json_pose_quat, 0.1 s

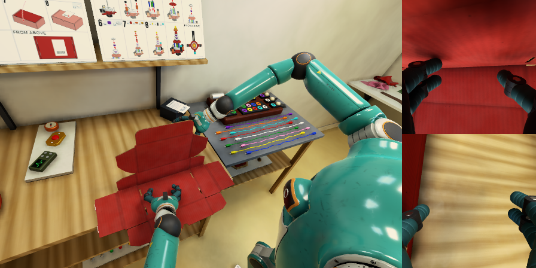R 622 -36 141, 47 51 -72, 88 -35 32, 99, tips 0 -59 145, 12 58 147, -12 58 147. L 528 142 28, 65 -52 -56, 65 76 4, 69, tips 0 44 145, 12 -41 147, -12 -43 147. Base. Camera 237 421 701, 39 -64 -66, -76 -63 15
{"right": {"position": [0.622, -0.036, 0.141], "rotation": [0.064, -0.735, -0.565, -0.370], "gripper": 0.099, "thumb": [0.000, -0.059, 0.145], "index": [0.012, 0.058, 0.147], "middle": [-0.012, 0.058, 0.147]}, "left": {"position": [0.528, 0.142, 0.028], "rotation": [0.446, 0.313, 0.826, -0.144], "gripper": 0.069, "thumb": [0.000, 0.044, 0.145], "index": [0.012, -0.041, 0.147], "middle": [-0.012, -0.043, 0.147]}, "base": [0.000, 0.000, 0.000]}

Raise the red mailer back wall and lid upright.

{"right": {"position": [0.593, -0.011, 0.132], "rotation": [0.020, -0.733, -0.619, -0.280], "gripper": 0.101, "thumb": [0.000, -0.060, 0.145]}, "left": {"position": [0.526, 0.144, 0.015], "rotation": [0.440, 0.319, 0.829, -0.131], "gripper": 0.074, "index": [0.012, -0.051, 0.148]}}
